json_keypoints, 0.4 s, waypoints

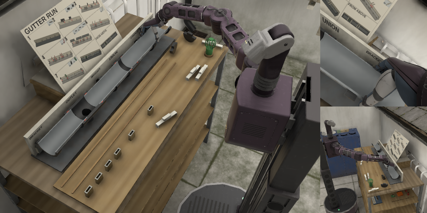R 575 -511 96, 3 14 -99, 98 -21 0, 80, tips 12 -9 103, 17 84 106, 3 82 105, -10 82 102, -24 80 90. Base. Camera 150 750 1116, 18 -63 -75, -96 -29 2
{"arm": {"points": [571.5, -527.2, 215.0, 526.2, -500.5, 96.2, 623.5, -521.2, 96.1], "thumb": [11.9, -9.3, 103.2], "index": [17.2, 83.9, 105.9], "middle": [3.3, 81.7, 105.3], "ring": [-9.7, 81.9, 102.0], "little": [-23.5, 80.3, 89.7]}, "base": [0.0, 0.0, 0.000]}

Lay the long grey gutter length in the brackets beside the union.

{"arm": {"points": [571.5, -526.4, 211.1, 533.1, -501.2, 92.3, 616.7, -518.8, 92.3], "thumb": [12.3, -5.2, 104.2], "index": [16.9, 82.7, 106.3], "middle": [3.7, 80.3, 105.9], "ring": [-10.0, 80.4, 102.3], "little": [-23.6, 80.8, 89.8]}, "base": [0.0, 0.2, 0.000]}
